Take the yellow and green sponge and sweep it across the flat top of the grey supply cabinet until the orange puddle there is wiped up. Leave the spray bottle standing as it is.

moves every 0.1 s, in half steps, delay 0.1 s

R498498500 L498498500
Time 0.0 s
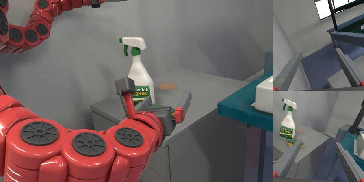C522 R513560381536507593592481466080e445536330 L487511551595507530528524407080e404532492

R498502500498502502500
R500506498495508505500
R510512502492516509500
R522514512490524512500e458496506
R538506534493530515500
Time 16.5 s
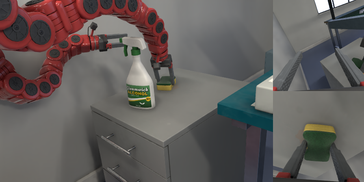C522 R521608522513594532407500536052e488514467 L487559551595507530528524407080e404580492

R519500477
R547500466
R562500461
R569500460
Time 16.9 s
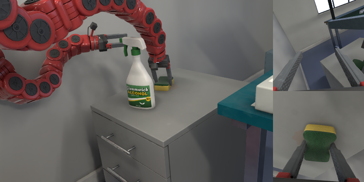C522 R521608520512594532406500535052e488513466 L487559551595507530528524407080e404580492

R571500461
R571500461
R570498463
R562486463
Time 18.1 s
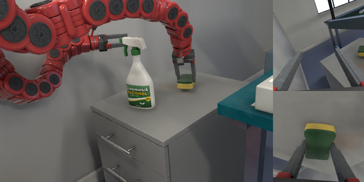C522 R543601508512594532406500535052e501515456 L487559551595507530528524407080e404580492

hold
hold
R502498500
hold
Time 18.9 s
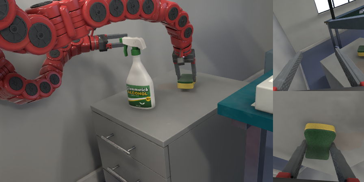C522 R544601509512594532407500536052e501516456 L487559551595507530528524407080e404580492

hold
R498494500 L498494498
R500484500e496502501 L498484498e500488500
R500468498e498486502 L498468498e500472500
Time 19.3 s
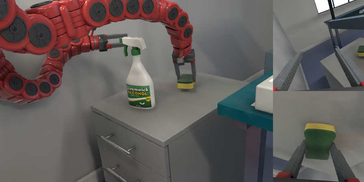C522 R544601509512594532407500535052e501516456 L487559551595507530528524407080e404580492

R500450498e498468502 L500452500e502454502
R498436498e500452502 L500438500e504444503
R498434498e500448502 L500434500e503442505
R498438498e500452500 L498438498e504444503
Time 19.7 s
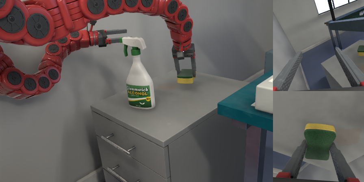C522 R544595509512594532406500535052e501510456 L487552551595507530528524407080e404574492

R498444498e500458500 L498442498e502448502
R500448498e500464500 L498448498e500450500
R500446498e500460500 L498446500e500448502
R498444498e500458500 L500444500e502446502
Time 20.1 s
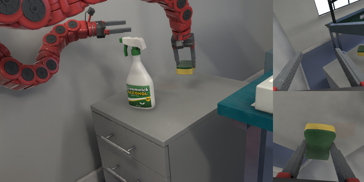C522 R544585509512594532406500535052e501500456 L487543551595507530528524407080e404565492

R498444498e500458500 L500444500e502446502
R498444498e500458500 L498444498e502448502
R500446498e500462500 L498448498e500450502
R498450498e500464500 L498450498e500452500
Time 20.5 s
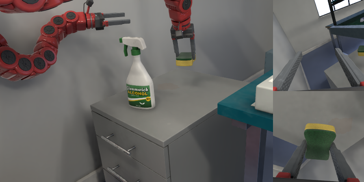C522 R544576509512594532406500535052e501491456 L487534551595507530528524407080e404556492

R498458498e500474500 L500458498e498456500
R498472500 L500472498e498468500
hold
L498496498
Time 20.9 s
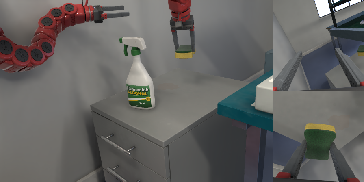C522 R544569509512594532406500535052e501484456 L487527551595507530528524407080e404548492

R500498498
hold
hold
R496502487500494500500
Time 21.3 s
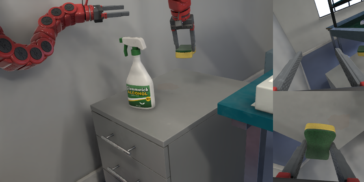C522 R544569509512594532406500535052e501485456 L487527551595507530528524407080e404548491

R492508476500486500500
R488518455500474500500
R485524440500464500500
R481530429500458500500
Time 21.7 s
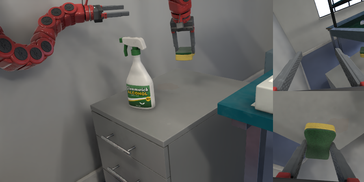C522 R543571506510594533404500529052e502482454 L487527551595507530528524407080e404548491

R480534423500454500500
R480534423500454500500
R476534422500452500500
R472536421500452500500
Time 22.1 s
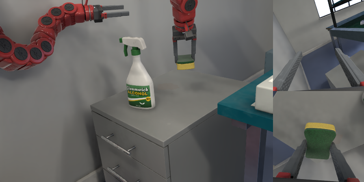C522 R540577494502594535400500504052e508480446 L487526551595507530528524407080e404548492

R466538420500452502500
R462538420498452502500e511528461
R460536419498452500500e499530463
R452536420498452500500e492532466
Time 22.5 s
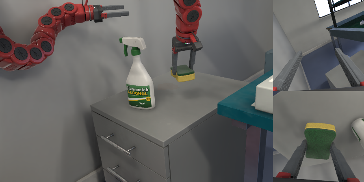C522 R535583481492594534403500477052e512482438 L487526551595507530528524407080e404548492

R446538418500454500500e487532463
R442538418498454500500e482532468 L498496500
R438540417498454500500e475536471
R436540419498454500500e470540476
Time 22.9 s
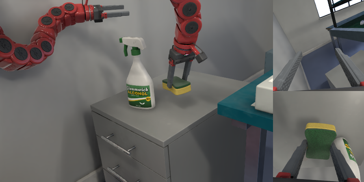C522 R527590467484594531412501452052e510486431 L487526550595507530528524407080e404548492

R438542421498454500500e467542481
R442544430498458500500e474540487
R450548442498464500500
R460548466498474500500
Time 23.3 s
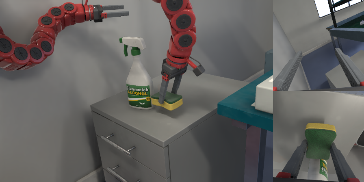C522 R517597454476594526428501431052e505492426 L487526551595507530528524407080e404548492

R472546485498484500500 L500498498
R484536499
R489522502e493528517
R495508503e490518512
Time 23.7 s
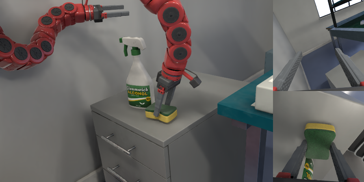C522 R511605450473594521437500422052e504498427 L487526551595507530528524407080e404548492

hold
R498500500500500500500
L498498500
hold
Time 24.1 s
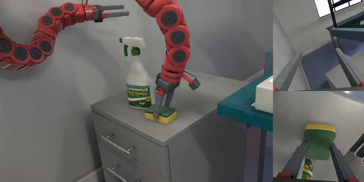C522 R511606451474594522437500422052e503500428 L487526551595507530528524407080e404548492

hold
hold
R498498500500500500528
hold
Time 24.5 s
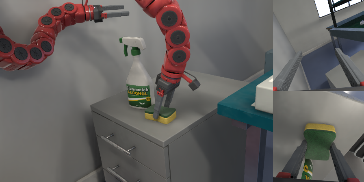C522 R511607451473594521437500422052e503500428 L487527551595507530528524407080e404548492

hold
hold
L498496498
hold
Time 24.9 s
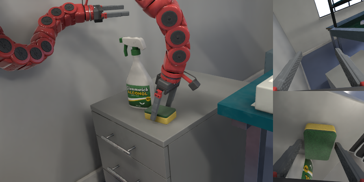C522 R511607451473594521437500422080e503500428 L487527551595507530528524407080e404548492

R500496498
R501488496
R505478495
R512458492
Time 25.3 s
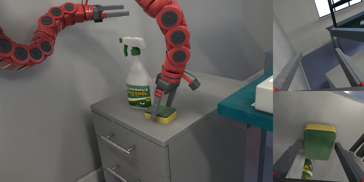C522 R511606451473594521437500422080e503500428 L487526551595507530528524407080e404548492

R524440492
R542426492
R557422490
R571422491
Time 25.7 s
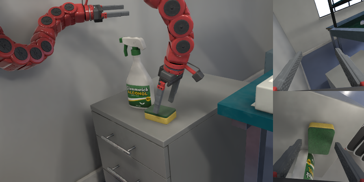C522 R514598450474594522437500422080e503494426 L487526551595507530528524407080e404548492

R579424493
R568438495
R552452496
R527474499
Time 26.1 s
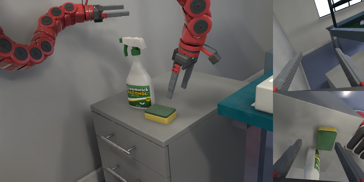C522 R527586448474594522437500422080e508488425 L487526551595507530528524407080e404548492

R515486499
hold
hold
hold
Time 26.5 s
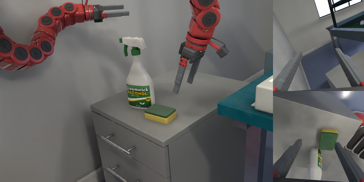C522 R530583448473594521437500422080e509488425 L487526551595507530528524407080e404548492

hold
hold
hold
hold
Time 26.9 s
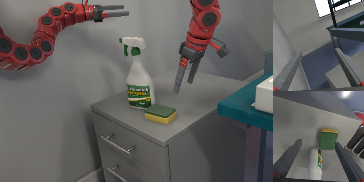C522 R530583448473594521437500422080e510488425 L487526551595507530528524407080e404548492

hold
hold
hold
hold
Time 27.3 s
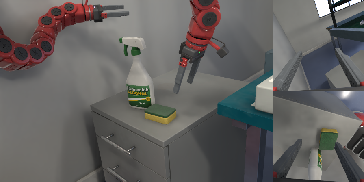C522 R530583448473594521437500422080e509488425 L487526551595507530528524407080e404548492

hold
hold
hold
hold
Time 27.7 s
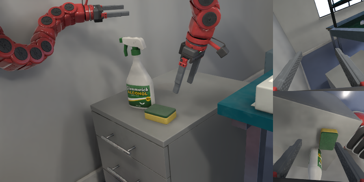C522 R530583448473594521437500422080e509488425 L487526551595507530528524407080e404548492

hold
hold
hold
hold
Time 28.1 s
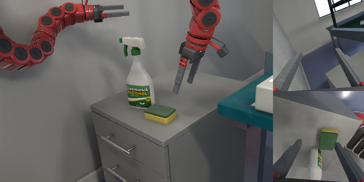C522 R530583448473594521437500422080e509488425 L487526551595507530528524407080e404548492

done
